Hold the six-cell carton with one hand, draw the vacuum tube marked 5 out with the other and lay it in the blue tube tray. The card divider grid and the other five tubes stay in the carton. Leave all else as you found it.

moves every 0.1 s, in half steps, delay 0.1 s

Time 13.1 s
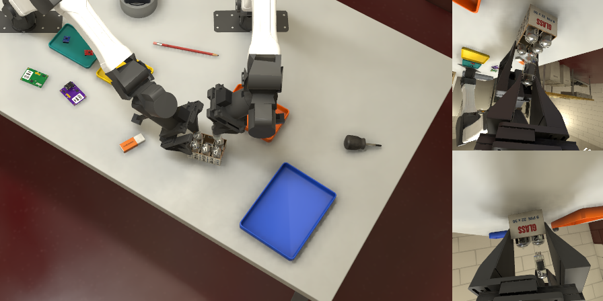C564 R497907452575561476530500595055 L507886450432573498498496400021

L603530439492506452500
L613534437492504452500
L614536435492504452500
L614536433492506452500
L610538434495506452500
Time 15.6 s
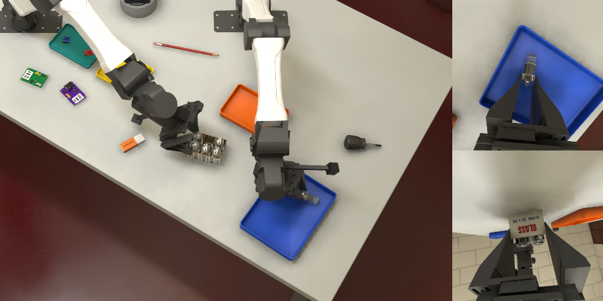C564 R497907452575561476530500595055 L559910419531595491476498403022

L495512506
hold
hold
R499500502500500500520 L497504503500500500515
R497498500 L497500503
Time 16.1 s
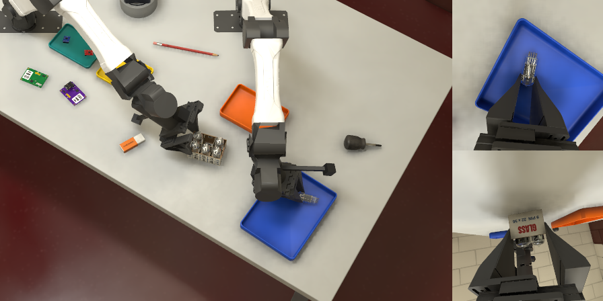C564 R497907452575561476530500595055 L558912419532594490477497403022

R489488504 L499486502
R478476508 L499468502
R462456515 L497440500500500500500
R451438517 L497416495
R446426516 L498404493
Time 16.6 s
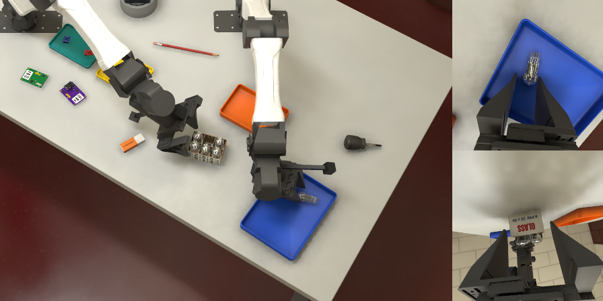C564 R494905453575562476530500595075 L558910420532594492477500403037

R447426514 L499406494
R452436515 L500416497
R459448516 L498434499
R471466513 L497468500
L496494502
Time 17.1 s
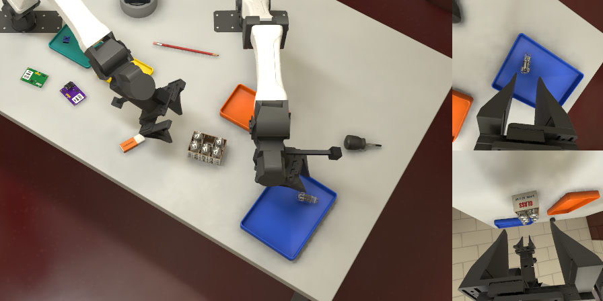C564 R484892455575561475531500595075 L559891419532594488477496403037

hold
hold
hold
hold
L498506499
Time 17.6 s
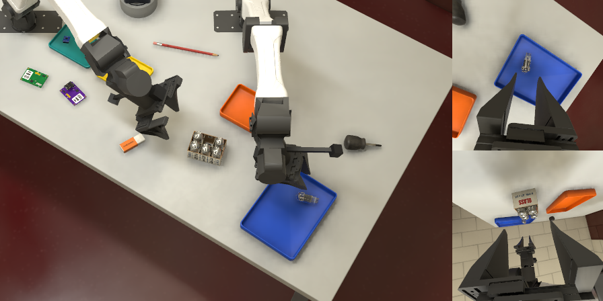C564 R483890456575561476531500595075 L558890419532594490477497403037

hold
hold
hold
hold
hold
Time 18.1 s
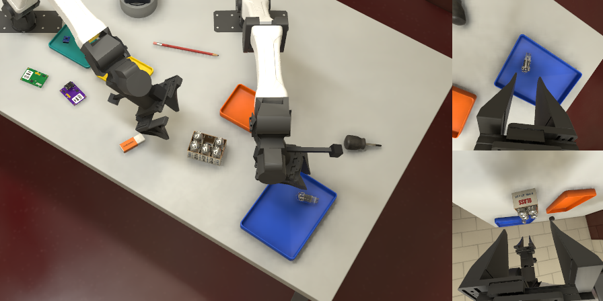C564 R483890456575561476531500595075 L558890419532594490477497403037

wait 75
R493494505
hold
hold
hold
hold
hold
hold
hold
hold
hold
hold
hold
hold
hold
hold
hold
hold
hold
hold
hold
hold
hold
hold
hold
hold
hold
hold
hold
hold
hold
hold
hold
hold
hold
hold
hold
hold
hold
hold
hold
hold
hold
hold
hold
hold
hold
hold
hold
hold
hold
hold
hold
hold
hold
hold
hold
hold
hold
hold
hold
hold
hold
hold
hold
hold
hold
hold
done
